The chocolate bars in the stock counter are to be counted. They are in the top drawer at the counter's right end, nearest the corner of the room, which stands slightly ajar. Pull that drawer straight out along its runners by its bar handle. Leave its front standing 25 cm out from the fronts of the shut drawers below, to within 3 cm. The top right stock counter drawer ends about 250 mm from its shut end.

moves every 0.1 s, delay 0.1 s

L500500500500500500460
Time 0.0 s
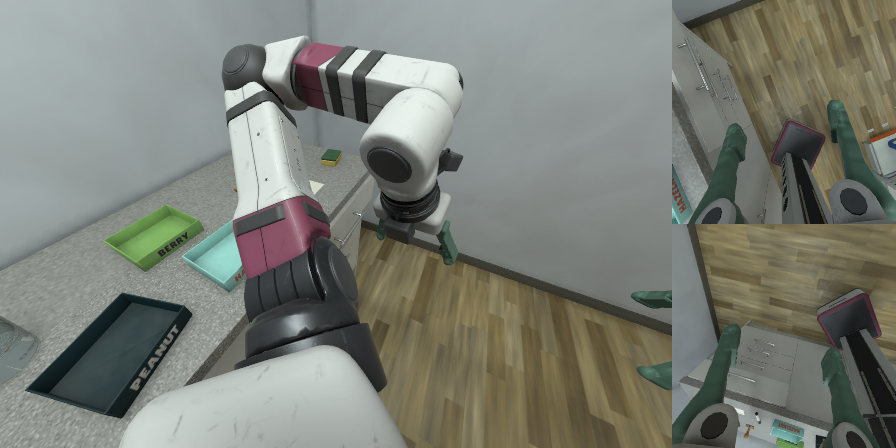C543 R610583280494597525444518419100e585558222 L535572315532592524580487442100e473517341

L500507509501499503460
L501517522502498507460
L502525534503497510500
L501529541504496511460e509528515
L499531542505496511460e506521511
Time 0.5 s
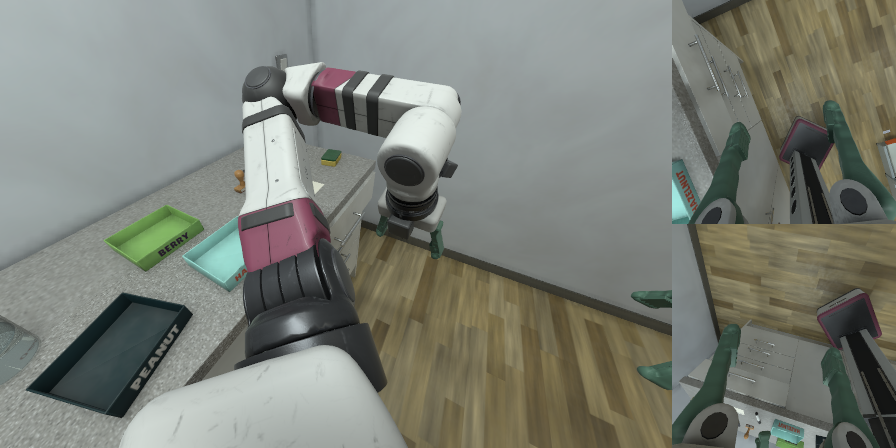C543 R610583281495597525444518419100e585559222 L536582328519594528583500445083e478527348

L497530542504497510460e500511504
L494528542504497509460e498506500
L494527542504498508467e498520505
L493528542503498508500
L492528543502498507500
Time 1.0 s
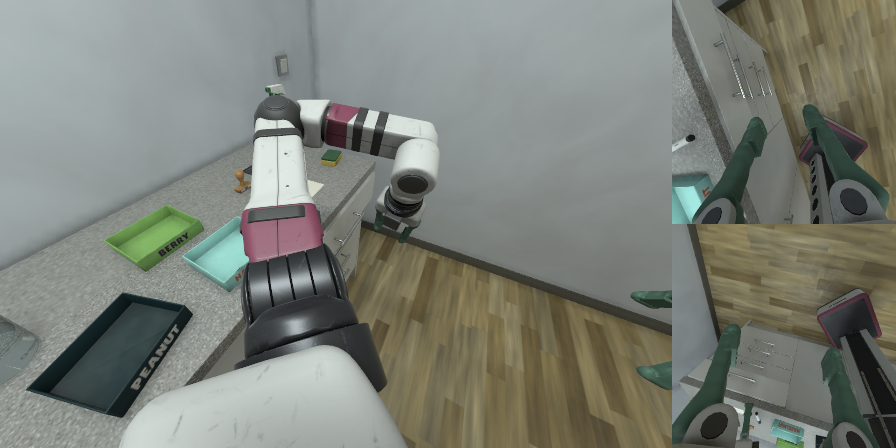C543 R610583281495597525444518419100e585559222 L533599351501594534584517449038e477538351

L491528544502498507500
L490527543503498506500
L490527541503498505500
L489527541502499505500
L489527542502499505500
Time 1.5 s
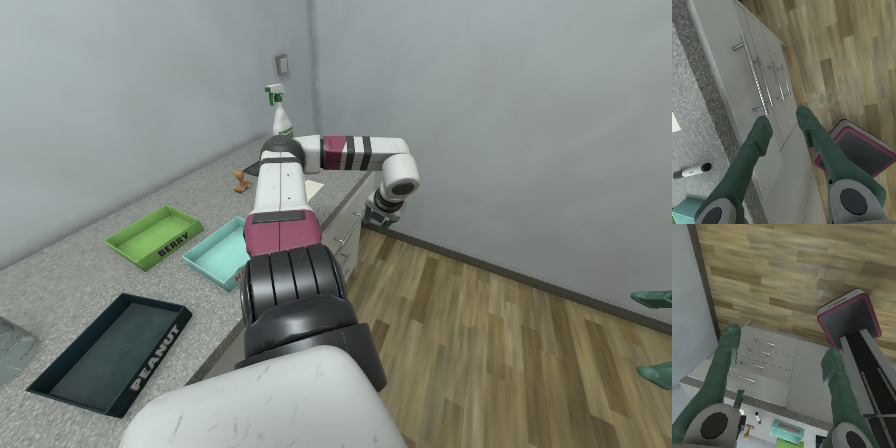C543 R610583281495597525444518419100e585559222 L527616376488593536583529453032e475555352

L489528542502499505500
L490526537502499505500
L491522532502499504500
L494514521502500502500
L497506508502500501500
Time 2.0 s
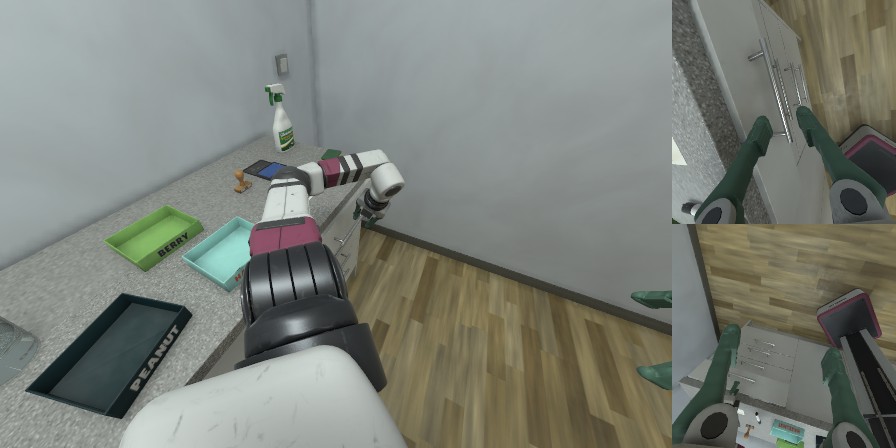C543 R610583280494597525444518419100e585559222 L523627392481591537582535455032e477568351

L500500501
hold
hold
hold
L493517510
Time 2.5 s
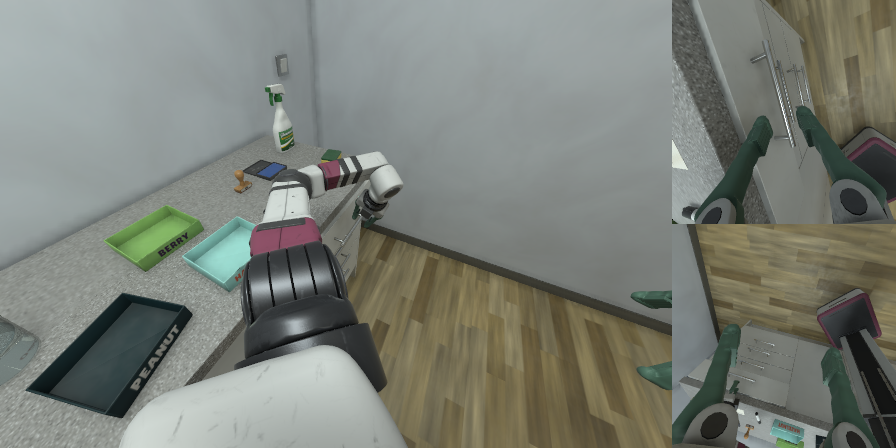C543 R610583281494597525444518419100e585559222 L523627392481591538582536455032e478569351

L487535519
L487540519
L490536517
L493528513
L496520508
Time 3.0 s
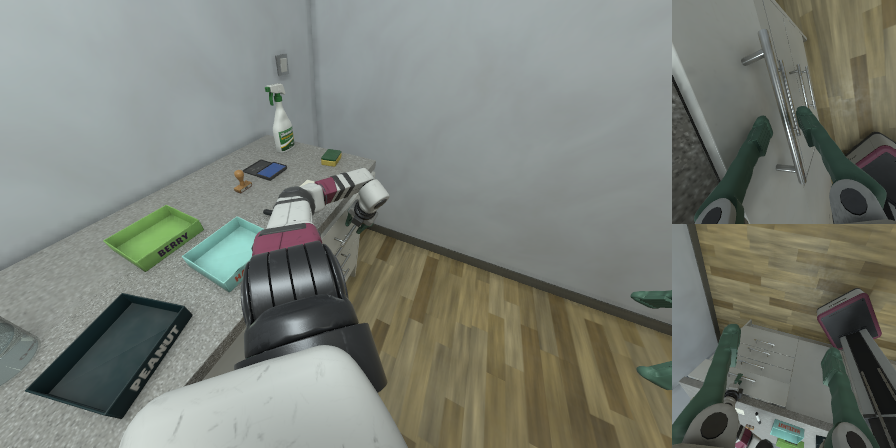C543 R610583280495597525444518419100e585559222 L517646401481591537582536455032e480580348

L498511504
hold
hold
hold
L499502500500500499468
L499504500
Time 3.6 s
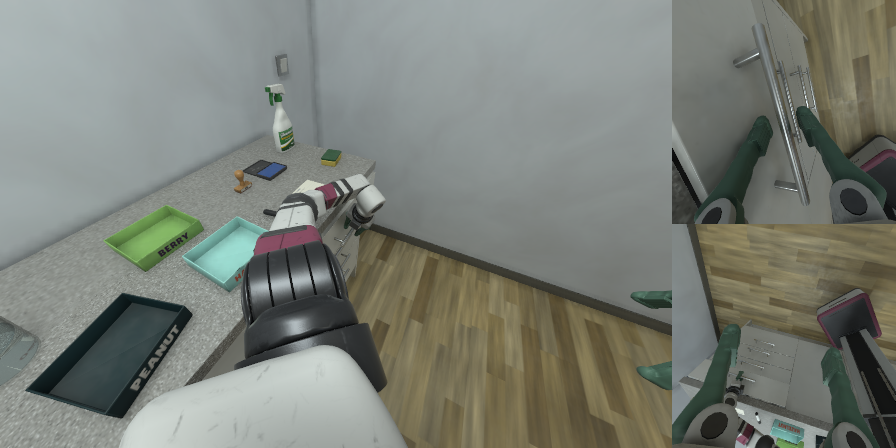C543 R610583281494597525444518419100e585559222 L516649402481591538582536455032e480582348

hold
hold
hold
hold
hold
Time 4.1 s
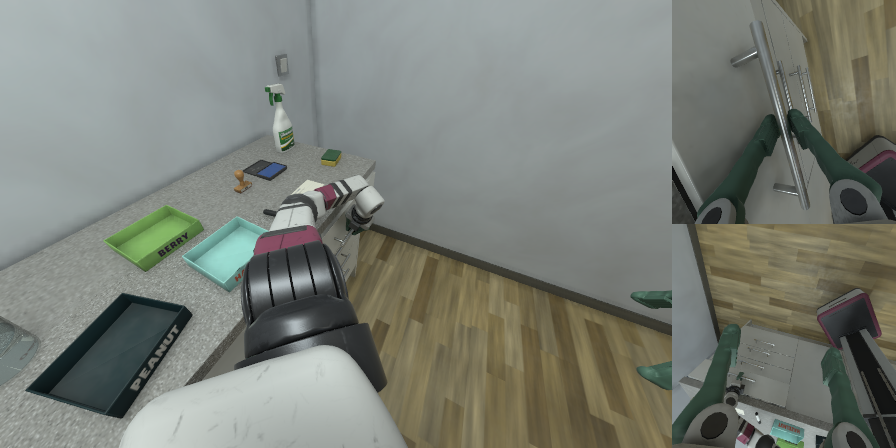C543 R610583281494597525444518419100e584559222 L516650402482591538582535455003e480582347

L500499500
L508499496
L518499490500500499500
L532499483499500498500
L541499477499500498500
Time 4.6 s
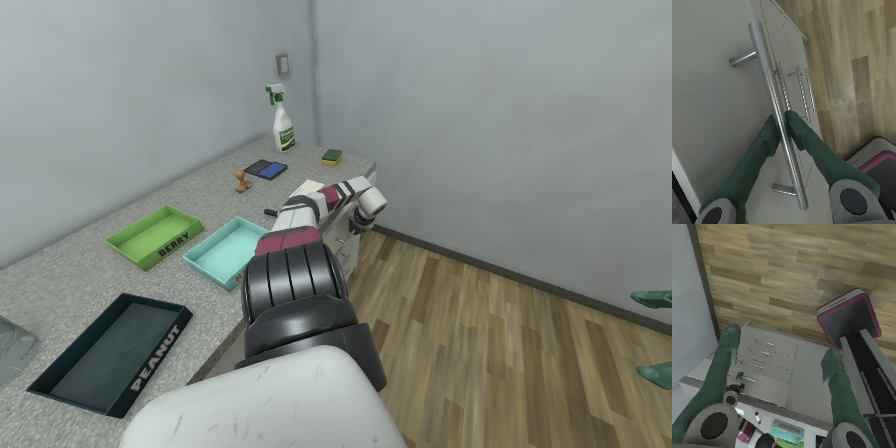C543 R610583280495597525444518419100e585558221 L523650399482591538583535456002e485584346

L549499473498501497500
L551499472498501497500
L549498473498501497500
L547498475499501496500
L542498477499501496500
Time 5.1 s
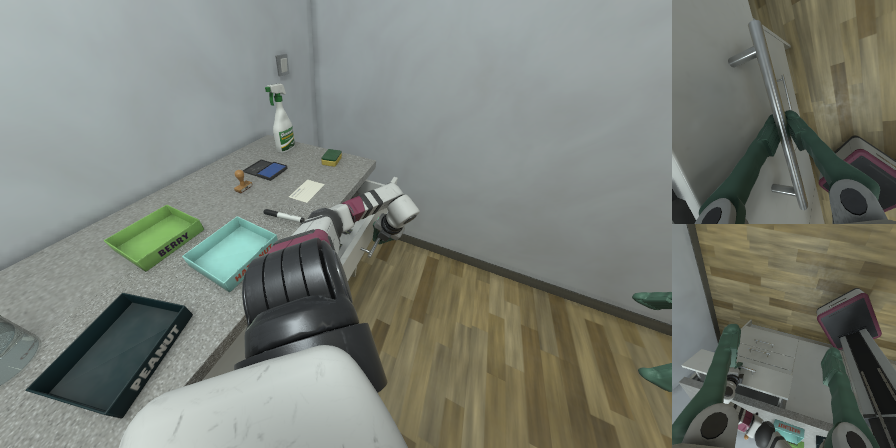C543 R610583280495597525444518419100e585559222 L546650386485592536584531455002e499592343

L538498480
L531498483499500498500
L524498487
R500500499 L514498492499501498500
hold
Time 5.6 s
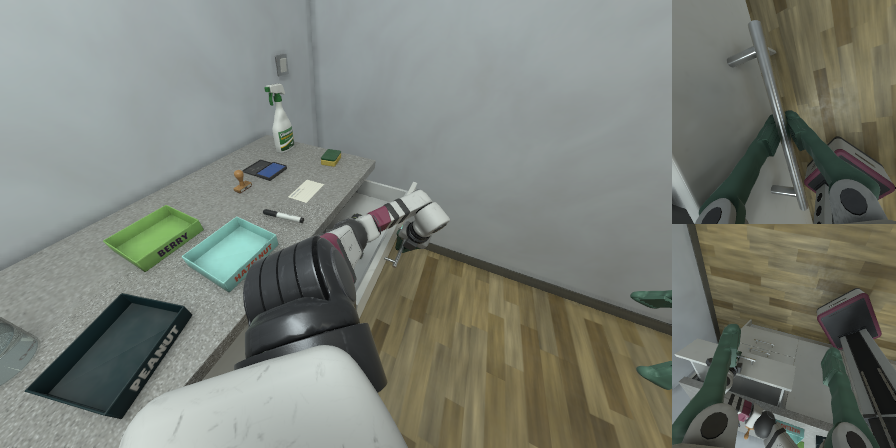C543 R610583281494597525444518419100e584559222 L559650379487593534585528455002e510594339

L501498499500500499500
L500498500
L500498500501500500526
hold
hold
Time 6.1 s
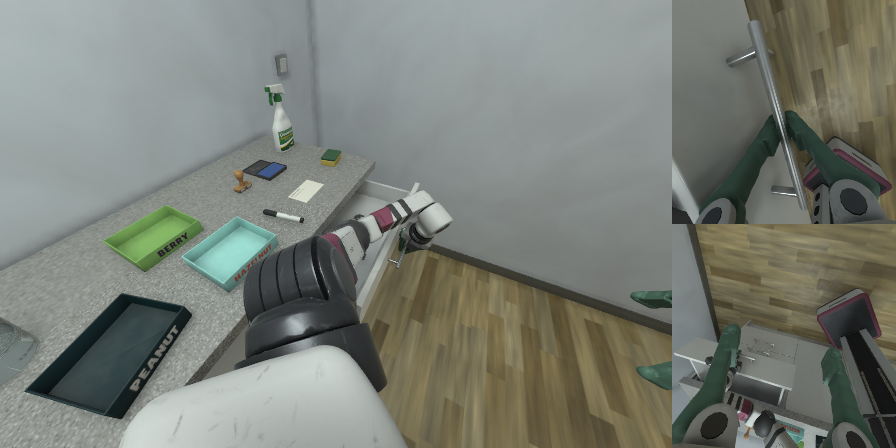C543 R610583281494597525444518419100e584559222 L560650378488593534585528454002e510594339

hold
hold
hold
L500500499
hold
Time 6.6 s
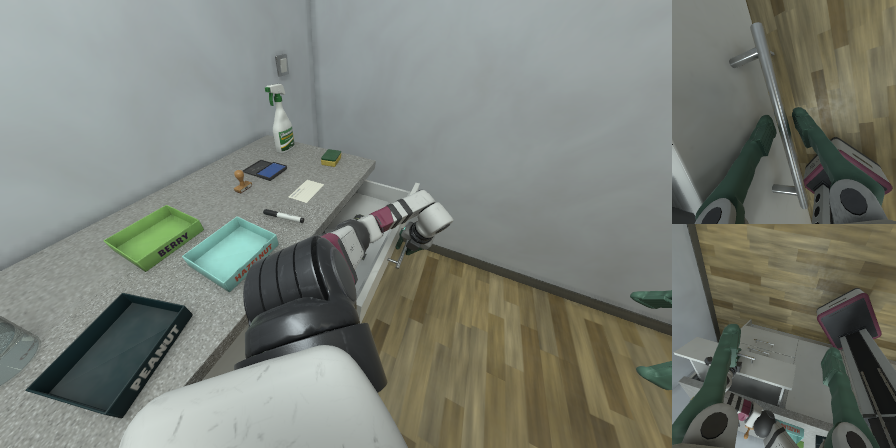C543 R610583281494597525444518419100e585559222 L560649379488593535585528454032e510594339

L500498499
L502488495
L505477490499500499500
L509469486498500497500
L513466483498500496500
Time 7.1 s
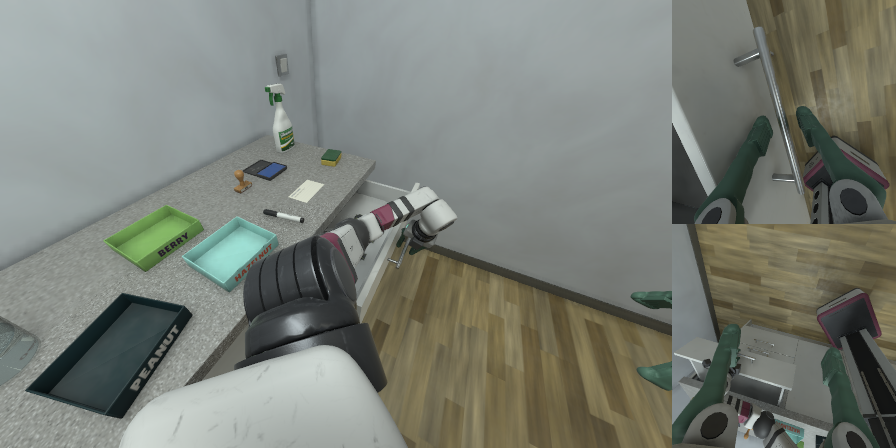C543 R610583280494597525444518419100e585559222 L562641375490594533585525454032e510592341

L519468481497500496500
L522473482497500496500
L515485488
hold
hold
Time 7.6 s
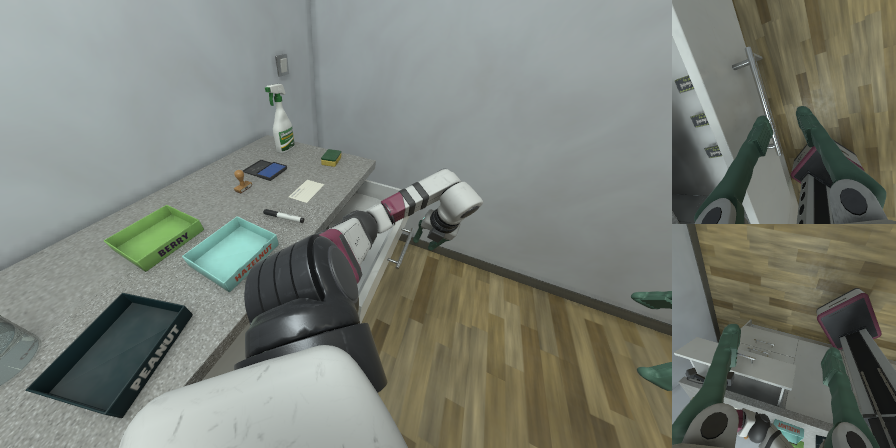C543 R610583280494597525444518419100e584559222 L570629368495595530586519453032e514589341

L499500500
L500500500
hold
hold
hold
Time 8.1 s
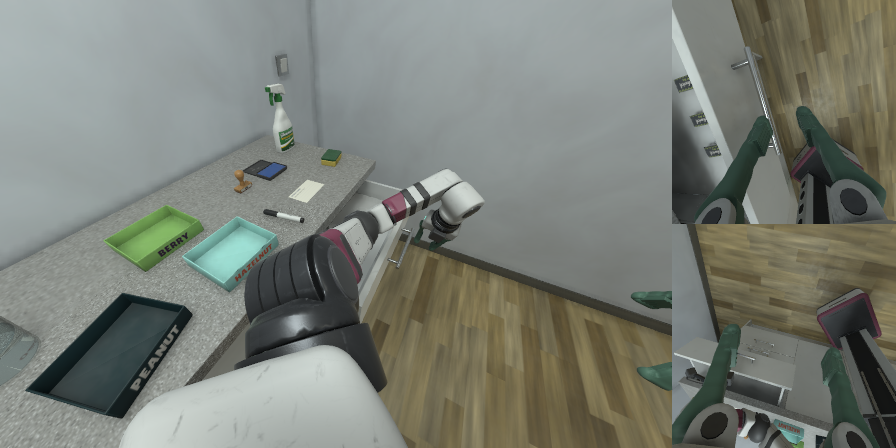C543 R610583280494597525444518419100e585559222 L570630368495595530586519453032e515589341

hold
hold
hold
hold
hold
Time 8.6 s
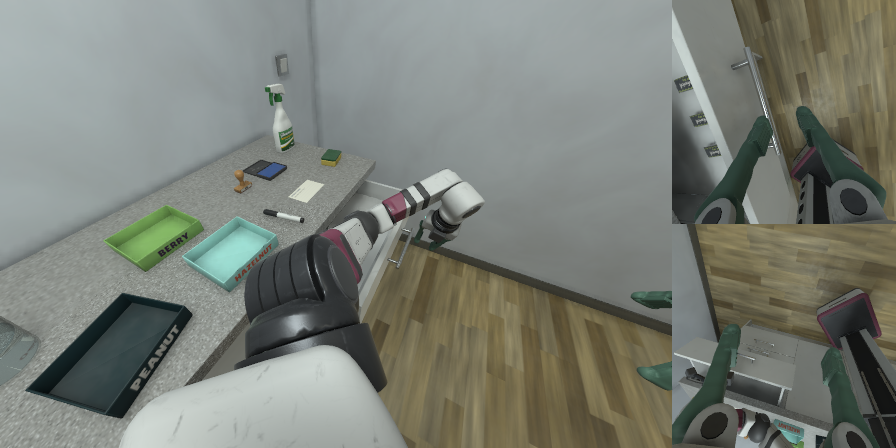C543 R610583280494597525444518419100e585559222 L570630367495595530586519453032e515589341

hold
hold
hold
hold
hold
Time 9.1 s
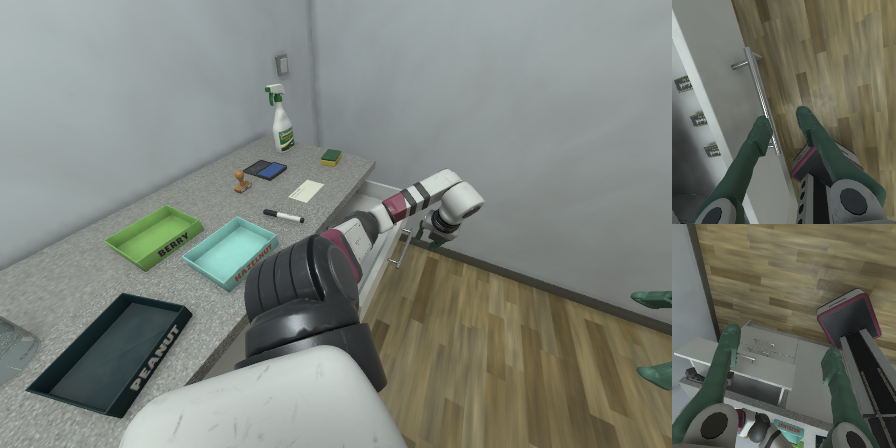C543 R610583280494597525444518419100e585559222 L570630367495595530586519453032e515589341

done
